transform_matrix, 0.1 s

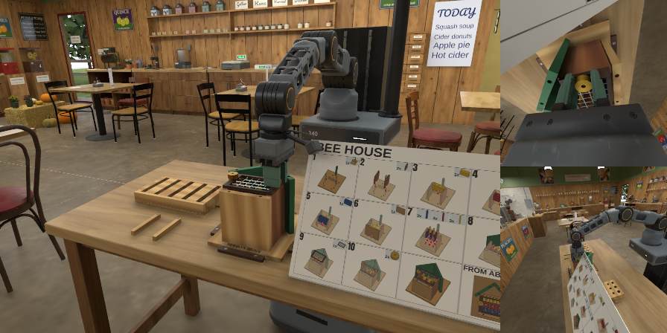R 682 69 171, 0 0 -100, 100 4 0, 25. Base. Camera 1347 435 468, -79 -52 -33, -54 84 -3
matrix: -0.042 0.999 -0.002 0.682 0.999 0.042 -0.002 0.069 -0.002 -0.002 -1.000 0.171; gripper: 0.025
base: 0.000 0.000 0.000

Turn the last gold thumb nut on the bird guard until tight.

matrix: 0.382 0.924 -0.003 0.682 0.924 -0.382 -0.001 0.069 -0.002 -0.002 -1.000 0.171; gripper: 0.040
